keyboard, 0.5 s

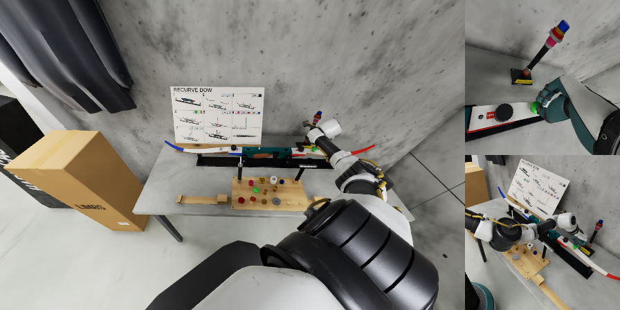R 471 606 637, 1 100 2, 59 -3 81, 3, tips 16 40 123, 23 58 126, 6 58 126, -10 40 66, -21 39 60. Base. Head -34 47. Camera 756, 0 73 68, 100 0 0

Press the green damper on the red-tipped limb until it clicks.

> a2 r15 w1 z37 thumb -1 -7 -2 index 0 15 0 middle 0 19 -1
